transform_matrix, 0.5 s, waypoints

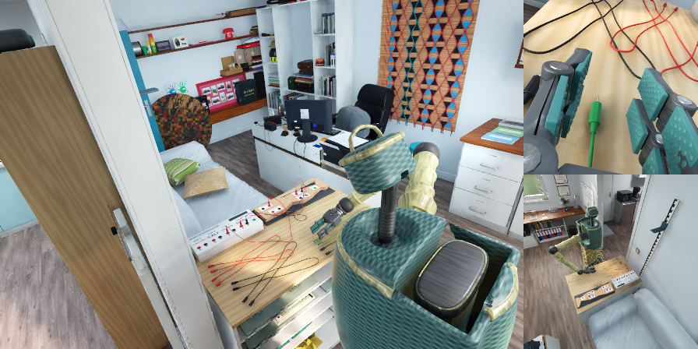R 566 -299 879, 16 94 -30, 99 -16 1, 44. Base. Camera -257 654 1954, 69 -54 -48, -66 -74 -13
matrix: 0.042 0.987 0.156 0.566 0.301 -0.162 0.940 -0.299 0.953 0.008 -0.304 0.879; gripper: 0.044
base: 0.000 0.000 0.000

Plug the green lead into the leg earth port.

matrix: 0.022 0.995 0.100 0.564 0.302 -0.102 0.948 -0.293 0.953 0.009 -0.303 0.861; gripper: 0.024
